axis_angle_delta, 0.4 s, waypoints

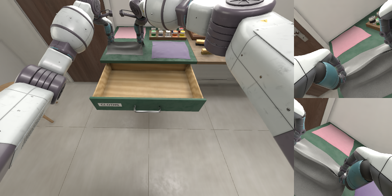R 1048 65 866, -1 0 -100, 100 -1 -1, 0, tips 22 56 151, 33 70 154, 6 69 153. L 1044 274 866, -2 0 -100, -100 1 2, 0, tips 23 -65 149, 30 -81 153, 6 -74 152. Base. Camera 252 1 1223, 62 1 -79, 2 -100 0

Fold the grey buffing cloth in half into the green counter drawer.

right position: 0.0 0.0 0.6; thumb: 0.4 3.1 -1.6; index: -0.4 -2.1 -0.9; middle: 0.1 -0.8 -0.4
left position: -0.1 0.0 0.6; rotation: 0.12 0.97 -0.20 0.1; thumb: 0.3 -2.4 -1.4; index: -0.1 1.9 -0.6; middle: 0.0 0.7 -0.3
base: 0.0 0.0 0.0
